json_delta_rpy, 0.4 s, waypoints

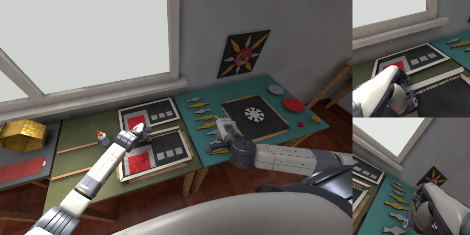R 418 -309 172, 41 -11 -91, 88 -23 42, 15, tips 17 26 106, 17 68 108, 7 43 74, -10 41 66, -21 39 59. L 573 -12 34, 3 -43 -90, -100 -1 -2, 3, tips 18 -33 106, 18 -59 108, 7 -43 69, -10 -41 62, -22 -40 55. Base. Camera 122 -23 726, 59 -19 -78, -30 -95 0

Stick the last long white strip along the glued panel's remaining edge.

{"right": {"rotation": {"roll": -0.3, "pitch": 0.5, "yaw": 0.0}, "thumb": {"thumb_x": 1.0, "thumb_y": 0.4, "thumb_z": 0.0}, "index": {"index_x": -0.2, "index_y": 0.8, "index_z": 0.0}, "middle": {"middle_x": 0.0, "middle_y": 0.0, "middle_z": -0.3}, "ring": {"ring_x": 0.0, "ring_y": -0.1, "ring_z": -0.4}, "little": {"little_x": 0.2, "little_y": 0.0, "little_z": 0.0}}, "left": {"position": {"x": 1.8, "y": 1.7, "z": -19.2}, "rotation": {"roll": -0.9, "pitch": -1.2, "yaw": 0.0}, "grip": 0.00, "thumb": {"thumb_x": 0.0, "thumb_y": -1.7, "thumb_z": -1.0}, "index": {"index_x": 0.3, "index_y": 3.1, "index_z": -1.4}, "middle": {"middle_x": -0.1, "middle_y": 0.0, "middle_z": -0.1}, "ring": {"ring_x": -0.2, "ring_y": -0.2, "ring_z": -0.1}, "little": {"little_x": 0.4, "little_y": 0.0, "little_z": -0.1}}, "base": {"forward": -0.1, "left": 0.8, "turn_left": 0.0}}
